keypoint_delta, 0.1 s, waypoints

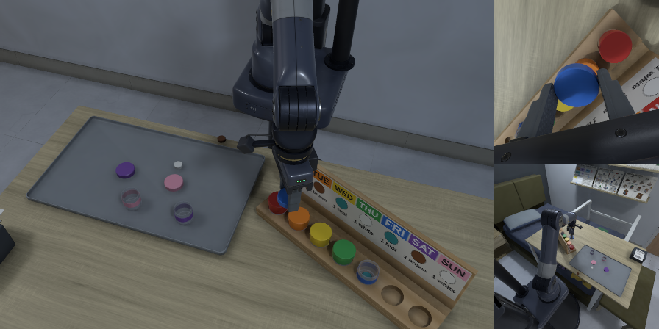R 73 733 588, 0 100 -1, -22 1 98, 45. Base. Camera 871, -1 74 68, 100 1 0

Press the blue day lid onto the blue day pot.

R580500439501499508505499492 B500500500
